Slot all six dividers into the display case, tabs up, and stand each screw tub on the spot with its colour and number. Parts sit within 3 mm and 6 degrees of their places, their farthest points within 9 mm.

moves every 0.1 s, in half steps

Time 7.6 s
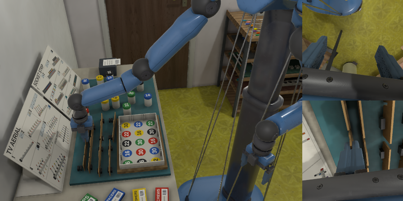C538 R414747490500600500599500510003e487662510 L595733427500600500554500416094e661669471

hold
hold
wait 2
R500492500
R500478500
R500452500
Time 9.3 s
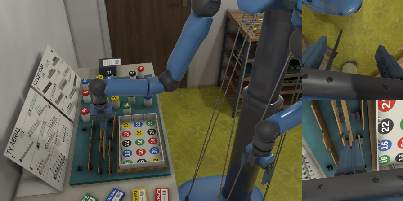C538 R439729490500600498599501510002e517683516 L594733427500600500554500416094e661669471

R618502501498500498500
R606502501498500498500
R592502500
R564508501
R535514501
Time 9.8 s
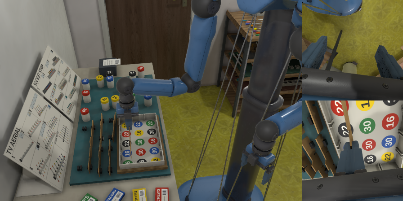C538 R469730491500600496599501510002e541689523 L595733427500600500554500416094e661669471

R512518500498500498500
R502518500
hold
R500502500
R500500500
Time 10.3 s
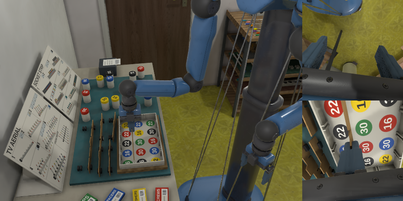C538 R470733491501600495599500510002e543689524 L594733427500600500554500416094e661669471

hold
hold
R500502502
R498504502
R498508502
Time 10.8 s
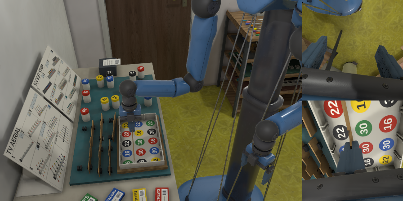C538 R470734491501600495599500510002e543689524 L595733427500600500554500416094e661669471

R500512500
R502512502
R501512504
R499514504502500502500
R500516502
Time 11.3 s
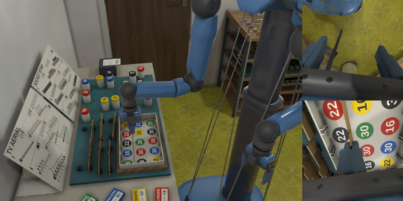C538 R470737492500600496599500510002e544689524 L595733427500600500554500416094e661669471

R502522500504498499500
R500526498506500499500
R500526498504500501500
R500524498
R502520500
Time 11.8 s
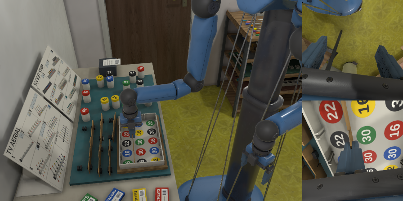C538 R470744491500600499599500511002e544689524 L594733427500600500554500416094e661669471

R502514500
R500508500
hold
R500500500500500500500
hold
R500500500500500500516
hold
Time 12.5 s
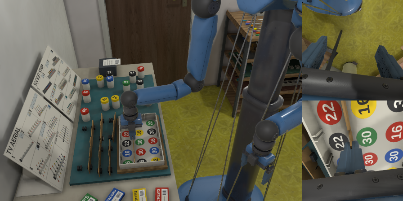C538 R470746491500600499599500511002e544689524 L595733427500600500554500416094e661669471

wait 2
R500500500
hold
R500498500
R500490500
R500478500
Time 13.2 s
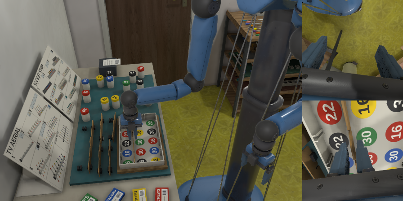C538 R470745491500600499599500511018e544689524 L595733427500600500554500416094e661669471

R500462500
R498452498
R487466498
R471486498500500500503
R442496495
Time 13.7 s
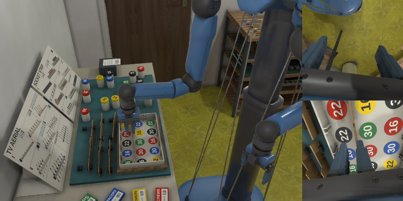C538 R467737491500600499599501511018e540689522 L595733427500600500554500416094e661669471

R414500491
R396500488
R387500488
R385498488
R388498490
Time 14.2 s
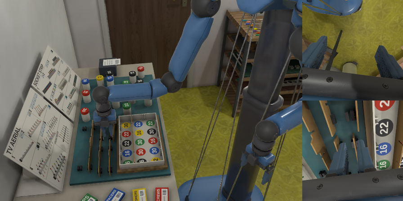C538 R439737488500600499599500511021e514681514 L594733427500600500554500416094e661669471

R402498491
R421498492
R450498494
R477498497
R492498500
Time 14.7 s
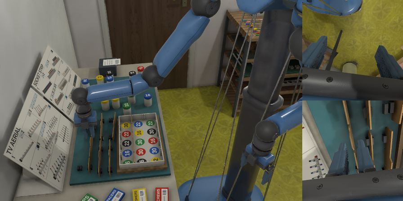C538 R421737486500600499599500511021e497670510 L594733427500600500554500416094e661669471

hold
R502500500502500500500
hold
hold
R500512500
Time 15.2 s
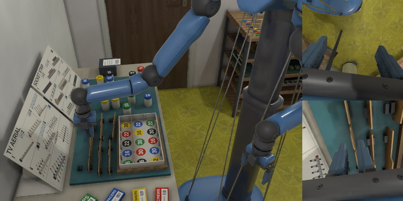C538 R420736486500600500599500511021e496670510 L595733427500600500554500416094e661669471

R500524500
R500534500
R500538500
R500532500
R500520500498500500479
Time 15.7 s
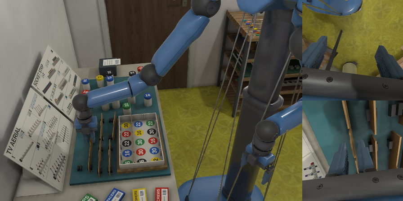C538 R420745486500600500599500511021e494669509 L595733427500600500554500416094e661669471

R500512500
R500506500
hold
hold
hold
hold
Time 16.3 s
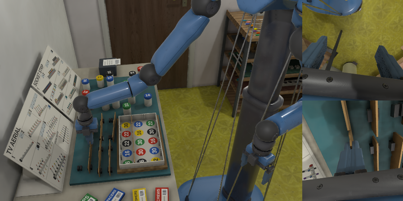C538 R420747486500600499599500511002e494668509 L595733427500600500554500416094e661669471

R500490500
R500474500
R500444500
R502422500
R506430501
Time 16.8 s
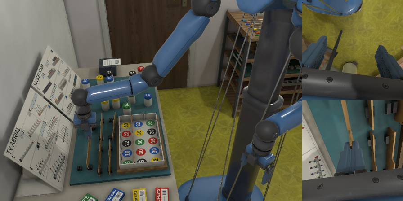C538 R420736486500600499599500511002e497670510 L594733427500600500554500416094e661669471

R517452503
R542474504
R573492506
R602500510498500500500
R621500512
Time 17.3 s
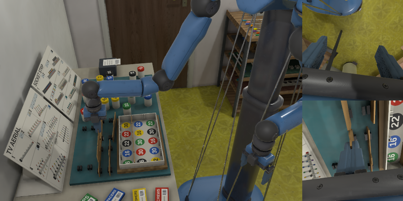C538 R436729487499600499599501511002e511680514 L594733427500600500554500416094e661669471

R628500515498500498500
R628500515
R627502513498500498500
R625502511
R615502512497500496500
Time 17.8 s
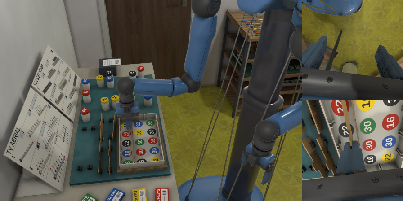C538 R471729491499600497599501511002e543689524 L595733427500600500554500416094e661669471

R598502511
R565508507498500498500
R533512503
R512516500
R500520498 L498500500
